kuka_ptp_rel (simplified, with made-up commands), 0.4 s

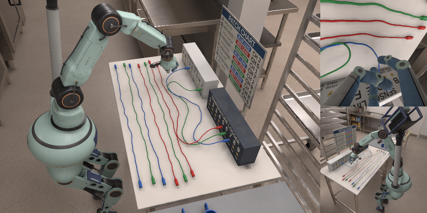R joints -14 20 102 30 35 -74, 500 214 81, 18 38 -91, 38 82 42, 28, tips 0 28 102, 16 10 147, -17 9 146. Torso joints 222. Base. Camera 132 -1050 1037, 18 71 -68, 97 -24 0

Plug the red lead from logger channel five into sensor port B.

PTP_REL {A1 -9.23, A2 4.80, A3 -7.26, A4 -3.84, A5 3.62, A6 0.55}
GRIP(28.3)
